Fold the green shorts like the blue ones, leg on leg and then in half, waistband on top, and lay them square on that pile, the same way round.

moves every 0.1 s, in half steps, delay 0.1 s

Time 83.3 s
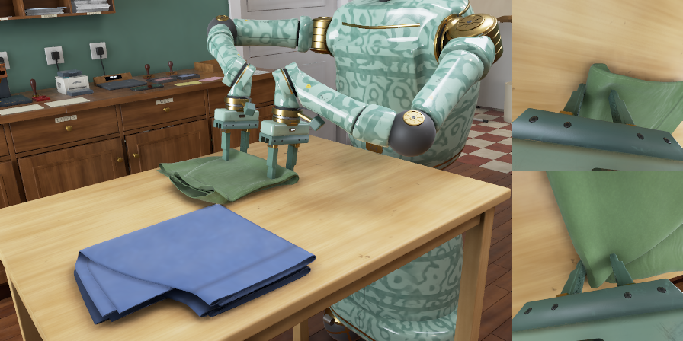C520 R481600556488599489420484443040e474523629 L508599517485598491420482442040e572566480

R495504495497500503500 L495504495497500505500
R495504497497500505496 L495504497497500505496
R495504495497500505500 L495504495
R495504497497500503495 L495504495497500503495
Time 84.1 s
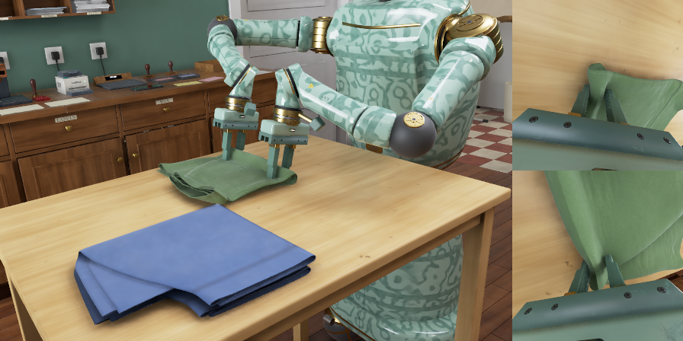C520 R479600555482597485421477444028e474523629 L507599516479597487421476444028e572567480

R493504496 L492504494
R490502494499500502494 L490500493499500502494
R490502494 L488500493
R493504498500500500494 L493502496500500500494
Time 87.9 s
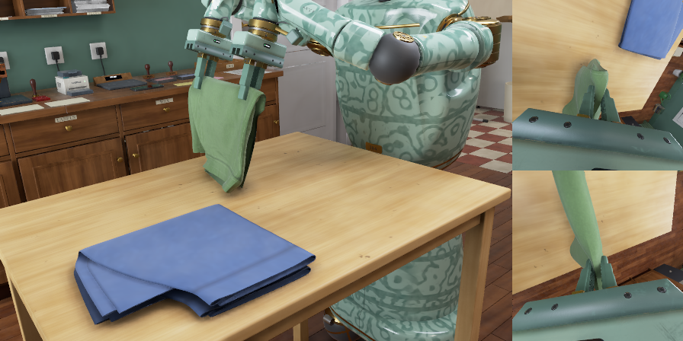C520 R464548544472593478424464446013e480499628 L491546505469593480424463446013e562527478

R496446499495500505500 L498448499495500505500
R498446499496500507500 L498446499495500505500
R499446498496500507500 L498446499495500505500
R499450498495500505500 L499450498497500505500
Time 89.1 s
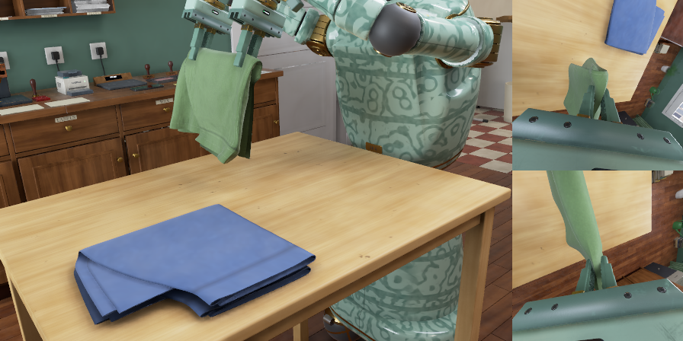C520 R463534543468591474426459447013e483493629 L491533505465591476426458447013e562517479

hold
hold
hold
hold
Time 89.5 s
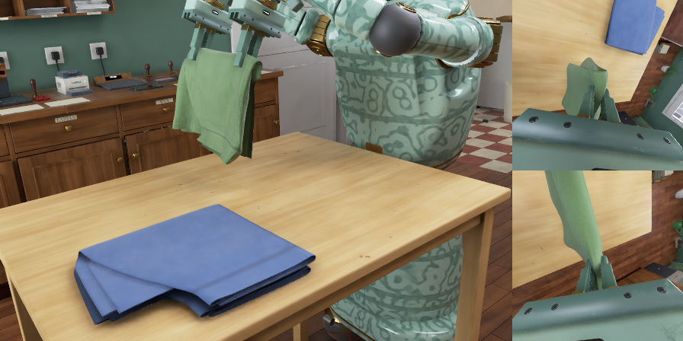C520 R463534543468591474426459447013e483493629 L491533504465591476426458447013e562517479

hold
hold
hold
hold
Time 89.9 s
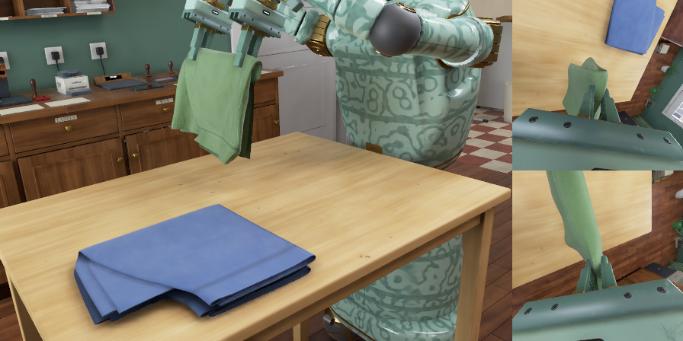C520 R463534543468591474426459447013e483493629 L491533504465591476426458447013e562517479

hold
hold
hold
hold
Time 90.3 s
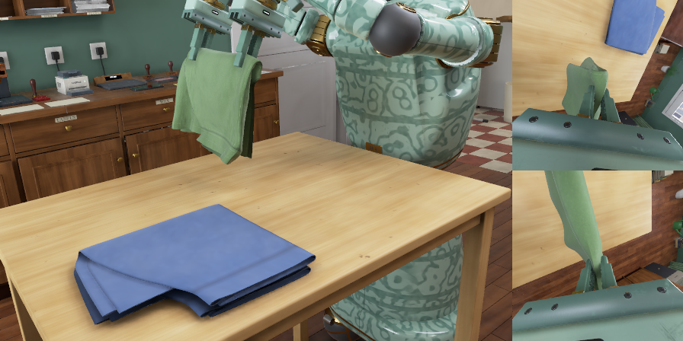C520 R463534543468591474426459447013e483493629 L491533504465591476426458447013e562517479

hold
hold
hold
hold
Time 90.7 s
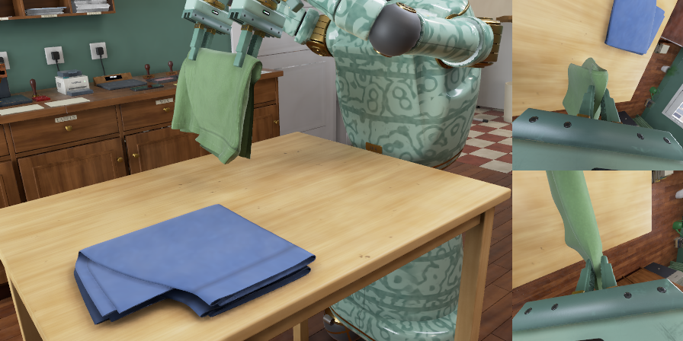C520 R463534543468591474426459447013e483493629 L491533504465591476426458447013e562517479

hold
hold
hold
hold
hold
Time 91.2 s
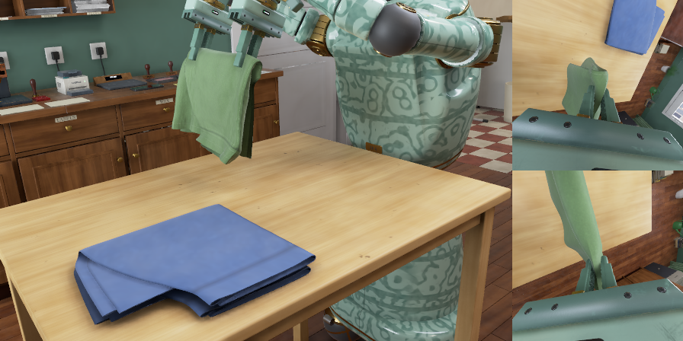C520 R463534543468591474426459447013e483493629 L491533504465591476426458447013e562517479

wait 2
B499498502
B496493506
B492486511
B487479516
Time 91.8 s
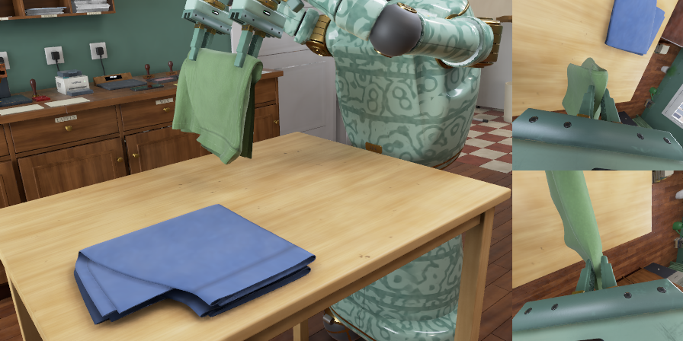C520 R463534544468591474427459446013e482493630 L492533505465591476427458446013e563517482

B484473521
B481467526
B479462530
B476458534
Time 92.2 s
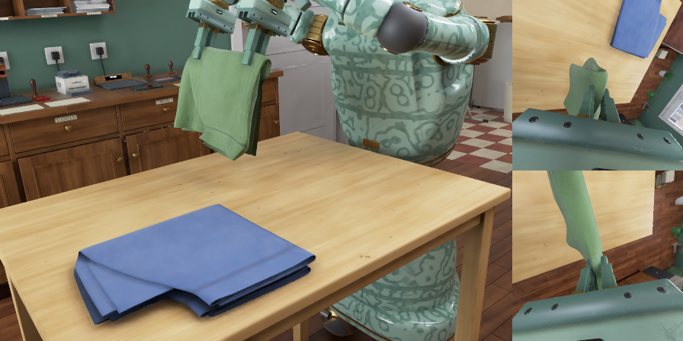C520 R466534548470591472431459441013e478493636 L497533512467591474431458441013e570517494

B475455536
B473452538
B472451539
B473452538
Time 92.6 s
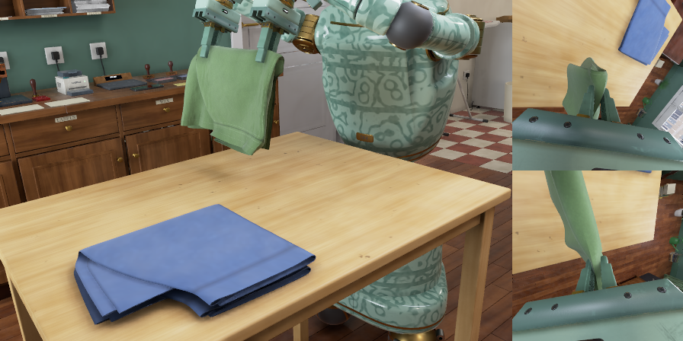C520 R469534556473591468438459434013e472493644 L504533523470591470438458434013e579517513

B473452538
B474453537
B475456534
B477460532
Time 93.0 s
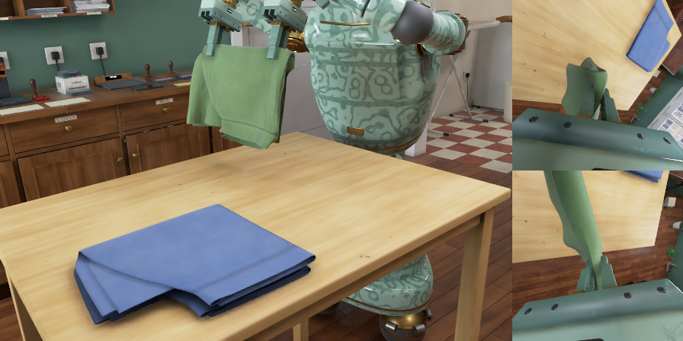C520 R472534563477591466445458427013e465493651 L510533535474591467446458428013e586517532

B480465528
B483470524
B486476519
B490483514
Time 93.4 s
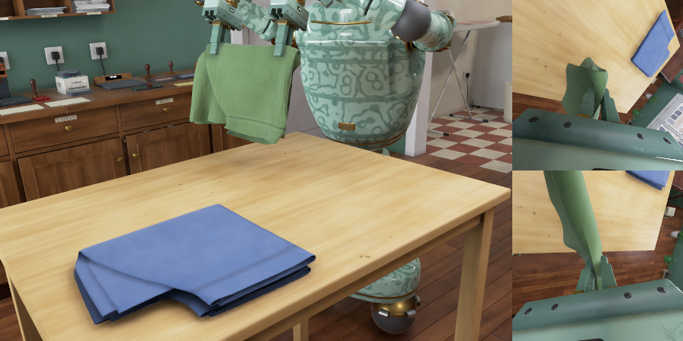C520 R473534568479591464450458424013e460493655 L513533542476591465450458424013e589517545

B494489509
R502498499
B499496505
B499490512
